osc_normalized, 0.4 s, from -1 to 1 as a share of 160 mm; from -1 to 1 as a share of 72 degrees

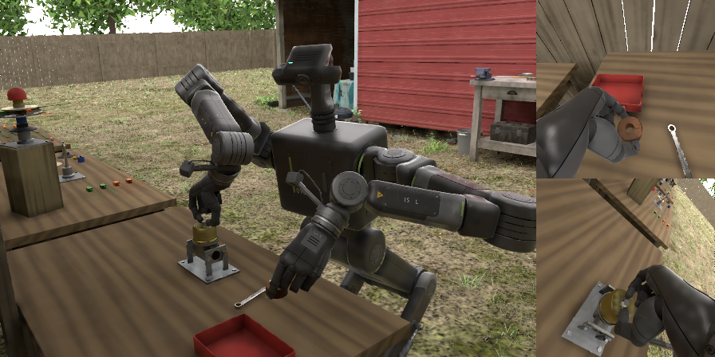R 439 -42 969, 0 0 -100, -9 -100 0, 9, tips 17 30 106, 18 64 108, 7 44 67, -10 42 58, -22 41 53. L 490 232 929, 16 -45 -88, -94 -34 0, 24, tips 15 -18 124, 15 -69 125, 7 -45 63, -10 -43 56, -22 -42 51. Base. Camera 1069 800 1378, -68 -68 -28, -70 71 -4

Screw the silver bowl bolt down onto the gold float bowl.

[0.000, -0.004, -0.002, -0.001, 0.002, 0.364, 0.83, 0.000, 0.000, 0.000, -0.002, -0.009, -0.005, -0.006, 0.004, 0.018, 0.001, -0.011, 0.016, 0.000, -0.002, 0.011, 0.000, 0.000, 0.000, 0.000, 0.000, 0.000, 0.81, 0.000, 0.000, 0.000, 0.000, 0.000, 0.000, 0.000, 0.000, 0.000, 0.000, 0.000, 0.000, 0.000, 0.000, 0.000, 0.000, 0.000, 0.000]
